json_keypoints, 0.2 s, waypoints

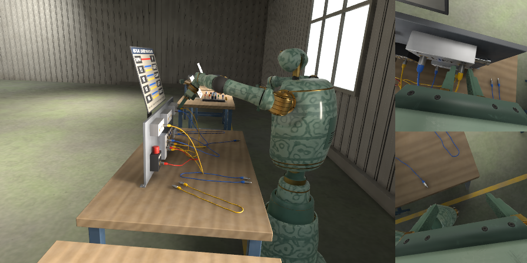R 387 -324 1068, 38 15 -91, 38 -93 1, 110. L 709 175 1106, 49 28 -83, 50 -87 0, 25. Base. Camera -350 1580 1429, 53 -81 -27, -83 -56 4
{"right": {"points": [341.3, -341.9, 1177.1, 362.7, -263.7, 1067.3, 411.5, -384.1, 1068.0]}, "left": {"points": [650.0, 141.8, 1205.4, 720.0, 155.7, 1106.4, 697.4, 195.1, 1106.3]}, "base": [0.0, 0.0, 0.000]}

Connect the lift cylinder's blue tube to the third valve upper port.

{"right": {"points": [341.1, -341.8, 1177.2, 362.4, -263.6, 1067.4, 411.3, -384.1, 1068.1]}, "left": {"points": [634.6, 132.6, 1222.1, 704.1, 146.0, 1122.6, 682.3, 185.7, 1123.0]}}
